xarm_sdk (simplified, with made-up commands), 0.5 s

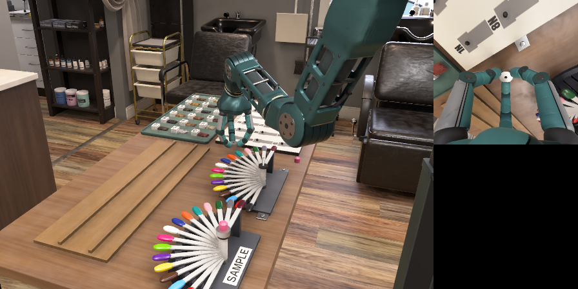R 346 -388 938, 0 0 -100, -33 94 0, 20, tips 0 -18 152, 16 9 152, -16 9 152. Base. Camera 208 641 1401, 16 -90 -42, -98 -18 0
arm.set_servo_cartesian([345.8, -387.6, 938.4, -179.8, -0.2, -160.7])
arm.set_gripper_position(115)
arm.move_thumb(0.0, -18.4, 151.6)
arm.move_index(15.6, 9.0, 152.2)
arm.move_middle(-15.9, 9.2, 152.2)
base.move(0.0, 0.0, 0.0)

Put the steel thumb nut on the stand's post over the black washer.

arm.set_servo_cartesian([300.1, -295.8, 1008.2, -179.9, 0.1, -165.7])
arm.set_gripper_position(30)
arm.move_thumb(0.0, -10.7, 148.4)
arm.move_index(5.0, 3.0, 146.8)
arm.move_middle(-5.2, 3.2, 146.7)
base.move(-0.2, 0.0, 0.0)
